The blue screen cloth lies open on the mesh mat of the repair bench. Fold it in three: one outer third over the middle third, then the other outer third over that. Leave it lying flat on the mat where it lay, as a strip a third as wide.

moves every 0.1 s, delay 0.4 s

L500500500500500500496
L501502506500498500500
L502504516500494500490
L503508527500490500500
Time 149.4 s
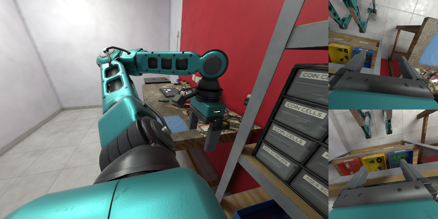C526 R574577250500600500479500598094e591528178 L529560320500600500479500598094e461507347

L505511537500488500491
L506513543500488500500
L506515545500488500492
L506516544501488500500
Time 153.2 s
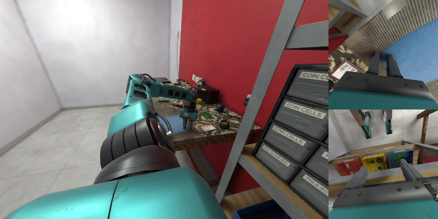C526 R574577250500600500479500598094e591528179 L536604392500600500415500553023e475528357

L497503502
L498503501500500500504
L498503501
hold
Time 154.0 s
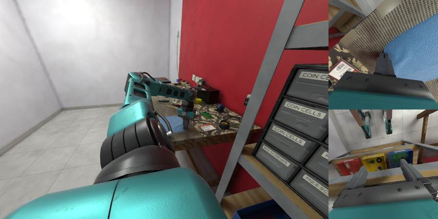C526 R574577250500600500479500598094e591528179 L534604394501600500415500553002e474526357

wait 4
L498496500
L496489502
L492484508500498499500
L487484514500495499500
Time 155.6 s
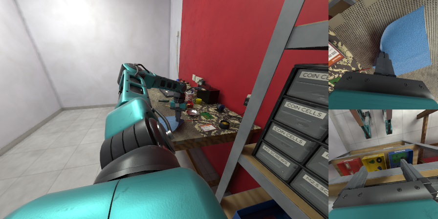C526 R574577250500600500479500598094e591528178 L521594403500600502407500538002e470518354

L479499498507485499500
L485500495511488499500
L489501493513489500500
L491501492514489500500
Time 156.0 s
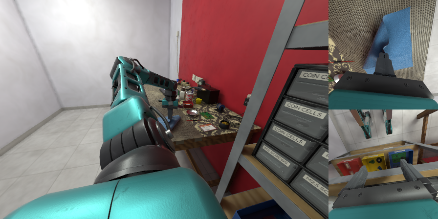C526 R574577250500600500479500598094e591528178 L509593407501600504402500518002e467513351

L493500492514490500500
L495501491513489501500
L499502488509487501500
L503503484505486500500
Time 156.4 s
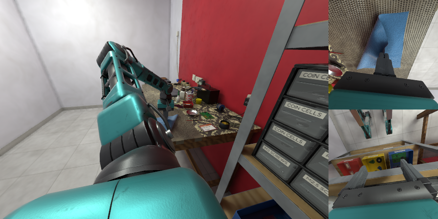C526 R574577250500600500479500598094e591528178 L502593405499598521400500499002e462504345

L507505482497486499500
L512507482490487497500
L516509485487489496500
L516508489487492496500
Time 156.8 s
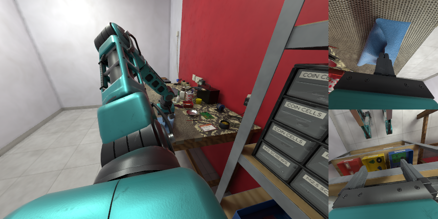C526 R574577250500600500479500598094e591528179 L501594400493593536402500482002e466494341

L510505494491495497500
hold
hold
hold
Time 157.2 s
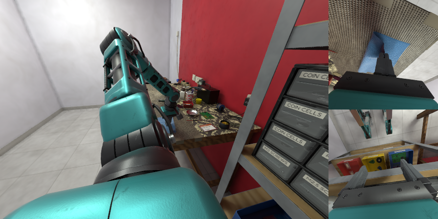C526 R574577250500600500479500598094e591528178 L506597393492597522407500464002e468496343

L508504497494496497500
L516507494489493494500
L516508495489495495500
L511507497492497496500
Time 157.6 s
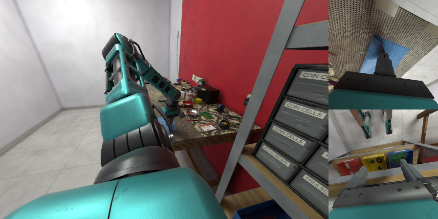C526 R574577250500600500479500598094e591528178 L508598392493598516408500462002e467499345

L507504499
hold
L500500500500500500500
hold
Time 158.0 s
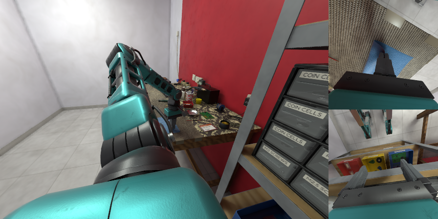C526 R574577250500600500479500598094e591528178 L514600390499600502411500455002e467505348

L499500500500500500511
hold
L500500500
hold
hold
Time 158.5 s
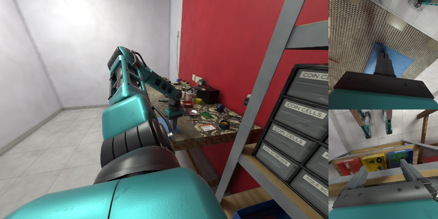C526 R574577250500600500479500598094e591528178 L515601390500600500411500454002e468507349

L497502498
L494504496
L492504494
L492502493
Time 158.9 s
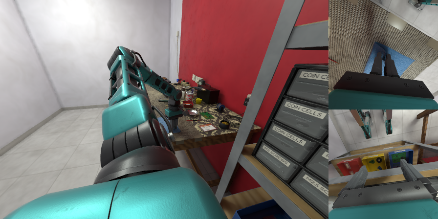C526 R574577250500600500479500598094e591528178 L515601390500600500411500454013e467507349

L491500493
L491498494500499500506
L491492495500493500500
L491485496500487500514
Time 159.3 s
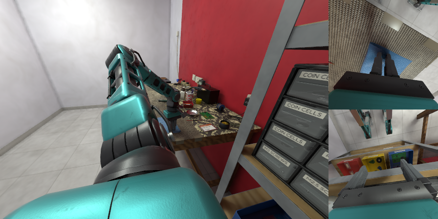C526 R574577250500600500479500598094e591528178 L512603388500600500411500454013e467506348

L487482495499484500500e496481487
L482483492499484500510
L477488491500484500500
L476493490500484500503
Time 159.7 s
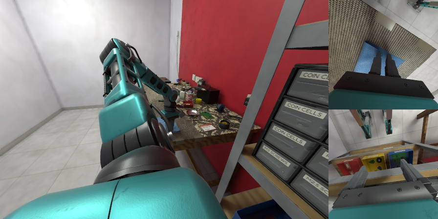C526 R574577250500600500479500598094e591528178 L507599385500600501416501445025e464500345

L480498492500484500500
L485500494500485500500
L491501497500489501500
L495501498500493500500
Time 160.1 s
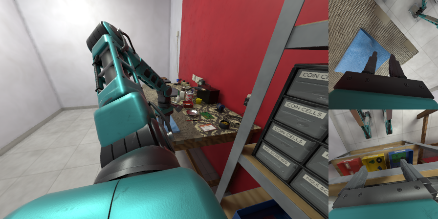C526 R574576250500600500479500598094e591528178 L498593382500600500432500426038e461492338

hold
hold
hold
L501511500499498501500
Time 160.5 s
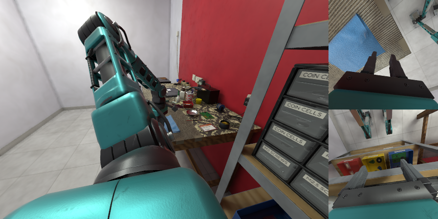C526 R574576250500600500479500598094e591528178 L494594380500600500445500416038e460490336

L501521500499497501500
L500522500500498500500
L500516500
L500512500
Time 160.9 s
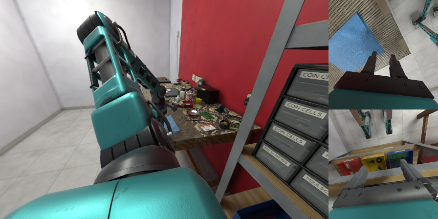C526 R574576250500600500479500598094e591528179 L494595380500600500448500415038e461491336

L500509500
L500504500
L500503500500500500493
L501503502
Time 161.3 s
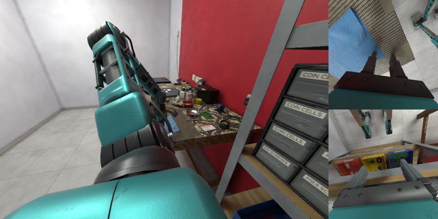C526 R574576250500600500479500598094e591528178 L494603380500600500449500414038e462494340

L503503505499500500486
L503503504
L502503503499500501490
L502503504500500500490
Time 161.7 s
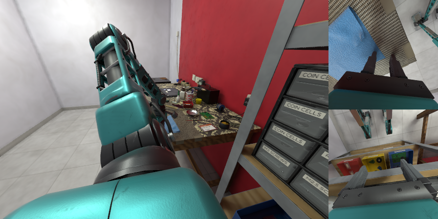C526 R574577250500600500479500598094e591528179 L494604381500600501449501414031e463495341

L502503502499500500494
L502503503
L502503503500500500497
L502503503500500500500
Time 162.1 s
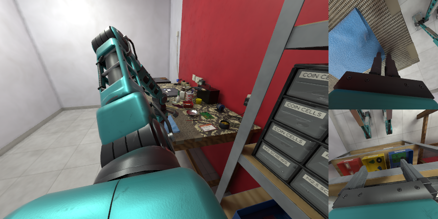C526 R574577250500600500479500598094e591528179 L495604382500600500449500414013e463496342

L501503501499500500504
L501503501499500500495
hold
hold
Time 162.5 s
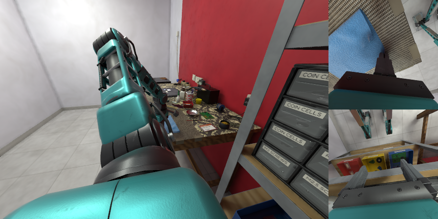C526 R574576250500600500479500598094e591528179 L496604384500600501450501414002e464496342

hold
hold
hold
hold
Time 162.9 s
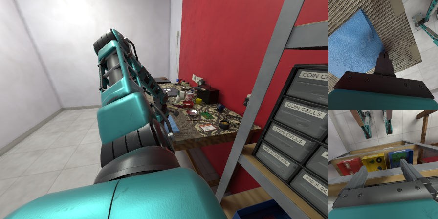C526 R574576250500600500479500598094e591528179 L496604384500600500450500414002e464497343

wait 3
L501496501
L502489503500501500500
L504485510501503500500
L506485517501505501500
L510487522500508501500
L513489524500510501500
L516491525501510501500
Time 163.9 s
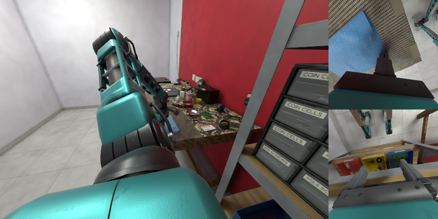C526 R574576250500600500479500598094e591528178 L496601384500600500449500414002e463496342

L518494525501511501500
L520496523501511500500
L521497522501512500500
L523497518501514501500
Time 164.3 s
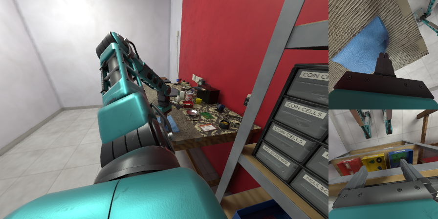C526 R574576250500600500479500598094e591528178 L500595393499600500440500420002e465499344

L524499514502515502500
L521500507506514504500
L517500502510513506500
L515500499512512506500
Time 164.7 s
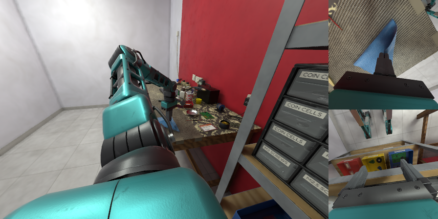C526 R574576250500600500479500598094e591528178 L509593404498600502427500432002e469507350

L513501497513510506500e508487497
L512501495513510506500
L511501494512511505500
L509502490509513503500
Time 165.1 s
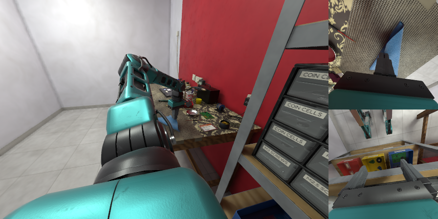C526 R574576250500600500479500598094e591528178 L518593408493599511414499449002e474511353

L507503485504514501500
L502505480497513499500
L496507478490512498500
L492508479486510498500
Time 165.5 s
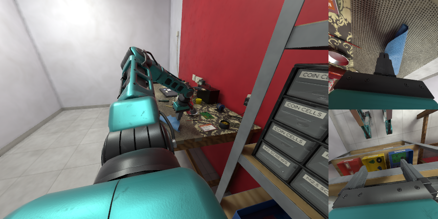C526 R574576250500600500479500598094e591528178 L524593406488594531407500464002e477506352

L491507483486509498500
L494505490491505499500
hold
hold
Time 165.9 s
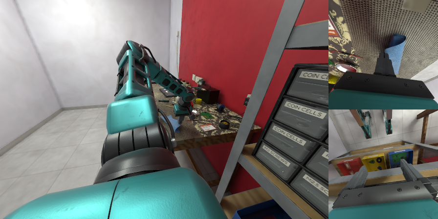C526 R574576250500600500479500598094e591528178 L524596396496596528401500485002e473503349

hold
L493504493493504500500
L486508487487507499500
L487507490488505499500
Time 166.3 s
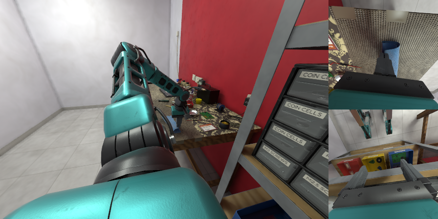C526 R574576250500600500479500598094e591528178 L522598393499598518400500491002e471504349

L491505494491503500500
L495503497
L498501500499501500500
hold
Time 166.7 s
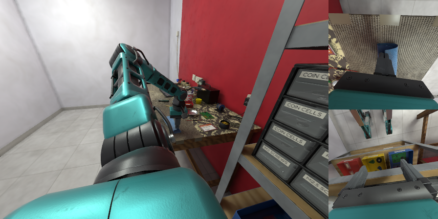C526 R574576250500600500479500598094e591528178 L518600389500600506400500497002e468506349

L500500500
L500500500500500500511
hold
hold
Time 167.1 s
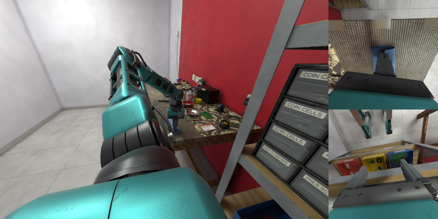C526 R574576250500600500479500598094e591528178 L516601389500600500400500500002e468507349

hold
L501500500500500499500
L504502499500500494500
L507504499500500489500
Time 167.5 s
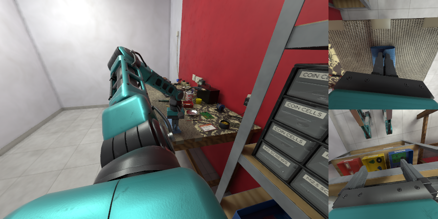C526 R574576250500600500479500598094e591528178 L516601388500600500400500500013e468507349

L509503499500500486500
L510501499500500485500
L511500498500500488500
L511497498500499492500
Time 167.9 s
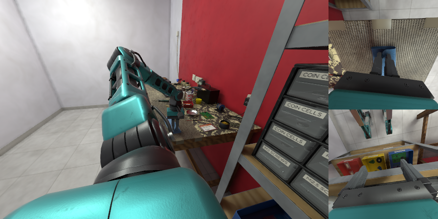C526 R574576250500600500479500598094e591528178 L517601388504600500400504500013e467507349

L507489498500498498500
L502477498500497503530
L501465494499495506500
L503456489499494506540e502474487
